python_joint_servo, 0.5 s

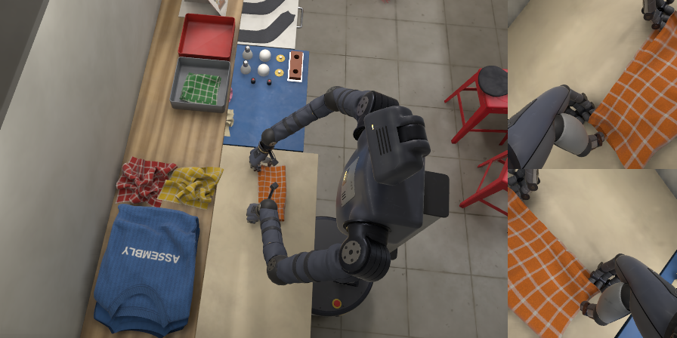R joints 18 38 -57 71 49 -42 4, 400 -262 23, -37 -9 -92, 83 41 -37, 27, tips 15 26 124, 21 68 125, 4 68 125, -13 67 121, -28 69 110. L joints 37 7 -97 65 27 -51 75, 366 -37 23, -38 -1 -93, -91 17 37, 27, tips 15 -26 124, 21 -68 125, 4 -67 125, -12 -67 122, -27 -69 109. Torso joints 932. Base. Camera 326 503 1784, 6 -39 -92, -98 -19 1
right.servo_j([0.321, 0.670, -0.990, 1.246, 0.848, -0.732, 0.063])
right.gripper.move(0.027)
right.move_thumb(0.015, 0.026, 0.124)
right.move_index(0.021, 0.068, 0.125)
right.move_middle(0.004, 0.068, 0.125)
right.move_ring(-0.013, 0.067, 0.121)
right.move_little(-0.028, 0.069, 0.110)
left.servo_j([0.644, 0.130, -1.700, 1.140, 0.463, -0.891, 1.316])
left.gripper.move(0.027)
left.move_thumb(0.015, -0.026, 0.124)
left.move_index(0.021, -0.068, 0.125)
left.move_middle(0.004, -0.067, 0.125)
left.move_ring(-0.012, -0.067, 0.122)
left.move_little(-0.027, -0.069, 0.109)
torso.move(0.932)
base.move(0.000, 0.000, 0.000)

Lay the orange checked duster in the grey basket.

right.servo_j([0.326, 0.668, -0.989, 1.241, 0.854, -0.735, 0.057])
right.gripper.move(0.026)
right.move_thumb(0.015, 0.027, 0.124)
right.move_ring(-0.013, 0.068, 0.121)
right.move_little(-0.027, 0.070, 0.110)
left.servo_j([0.649, 0.131, -1.696, 1.139, 0.471, -0.891, 1.309])
left.move_thumb(0.015, -0.025, 0.123)
left.move_ring(-0.012, -0.068, 0.122)
